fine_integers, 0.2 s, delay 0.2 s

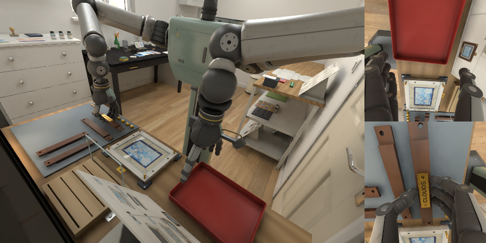R 431 -234 47, -1 -1 -100, -100 -1 1, 22, tips 0 -22 144, 23 17 147, 0 17 147, -23 18 146. L 444 272 142, 0 -1 -100, 100 0 0, 126, tips 0 76 145, 23 -74 146, 0 -74 147, -23 -70 150. Base. Camera 763 404 498, -69 -46 -56, -60 79 11
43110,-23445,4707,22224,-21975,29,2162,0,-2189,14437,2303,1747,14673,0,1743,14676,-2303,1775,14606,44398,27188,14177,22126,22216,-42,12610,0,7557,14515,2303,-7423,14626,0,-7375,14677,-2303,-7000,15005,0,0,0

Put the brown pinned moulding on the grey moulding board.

43142,-23404,2609,22218,-22001,103,672,0,-640,13870,2303,788,14363,0,680,14292,-2303,1005,14355,44386,27241,14169,22132,22217,-42,12610,0,7572,14507,2303,-7384,14641,0,-7334,14691,-2303,-7484,14712,8,-13,-5
